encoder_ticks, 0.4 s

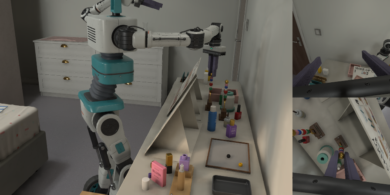R joints 90 25 -84 64 -93 95 -154, 584 -178 213, 0 0 -100, -23 97 0, 18. L joints 24 98 23 133 93 -53 -135, 444 255 570, 89 -35 -29, -32 -94 14, 128. Torso joints 382. Base. Camera -429 -1552 640, 38 87 -33, 92 -40 1
3068,2327,1092,2775,992,3130,297,18,2322,3161,2313,3563,3102,1440,507,128,382,0,0,2048

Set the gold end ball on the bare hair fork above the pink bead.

3065,2328,1092,2777,991,3129,368,0,2321,3163,2313,3562,3103,1442,507,128,381,0,0,2048
